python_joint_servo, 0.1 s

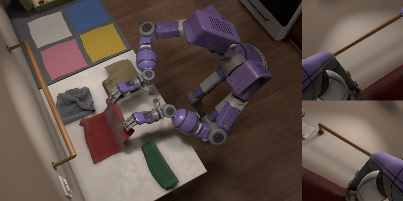R joints 100 39 -82 106 -23 -63 97, 683 -81 1022, 84 9 -53, 53 -1 85, 0, tips 16 43 124, 21 53 126, 3 49 126, -12 47 121. L joints 71 23 -42 105 -24 -48 62, 686 67 1022, 84 -12 -53, -53 1 -85, 0, tips 15 -43 124, 22 -50 126, 3 -48 125, -13 -47 122. Torso joints 375. Base. Camera 828 607 2415, -20 -39 -90, -88 47 0
right.servo_j([1.746, 0.672, -1.438, 1.846, -0.394, -1.094, 1.685])
right.gripper.move(0.000)
right.move_thumb(0.016, 0.043, 0.124)
right.move_index(0.021, 0.053, 0.126)
right.move_middle(0.003, 0.049, 0.126)
right.move_ring(-0.012, 0.047, 0.121)
left.servo_j([1.233, 0.410, -0.733, 1.824, -0.425, -0.836, 1.079])
left.gripper.move(0.000)
left.move_thumb(0.015, -0.043, 0.124)
left.move_index(0.022, -0.050, 0.126)
left.move_middle(0.003, -0.048, 0.125)
left.move_ring(-0.013, -0.047, 0.122)
torso.move(0.375)
base.move(0.000, 0.000, 0.000)

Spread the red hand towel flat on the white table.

right.servo_j([1.671, 0.699, -1.449, 1.921, -0.461, -1.148, 1.705])
right.move_thumb(0.021, 0.081, 0.101)
right.move_index(0.019, 0.027, 0.113)
right.move_middle(0.005, 0.034, 0.117)
right.move_ring(-0.012, 0.047, 0.122)
left.servo_j([1.130, 0.428, -0.731, 1.901, -0.492, -0.847, 1.099])
left.move_thumb(0.021, -0.080, 0.101)
left.move_index(0.017, -0.024, 0.112)
left.move_middle(0.005, -0.037, 0.118)
left.move_ring(-0.013, -0.048, 0.122)
